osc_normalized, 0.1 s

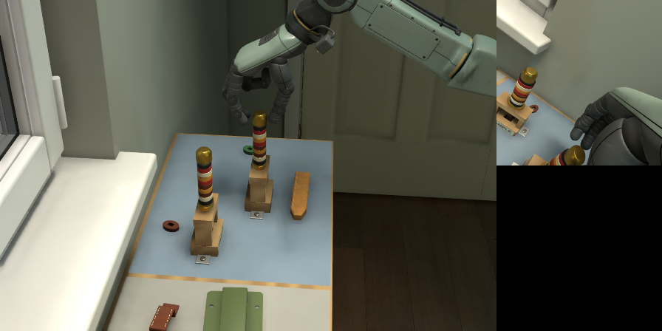R 511 119 187, 0 0 -100, 95 30 0, 33, tips 19 32 148, 31 85 150, 8 83 149, -13 49 75. Camera 33 1152 813, 37 -76 -54, -90 -43 0

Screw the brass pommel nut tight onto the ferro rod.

[-0.003, 0.000, -0.004, 0.000, -0.002, 0.177, 0.44, 0.002, 0.010, 0.001, -0.001, 0.009, 0.000, -0.001, -0.022, -0.005, 0.000, -0.006, 0.012]
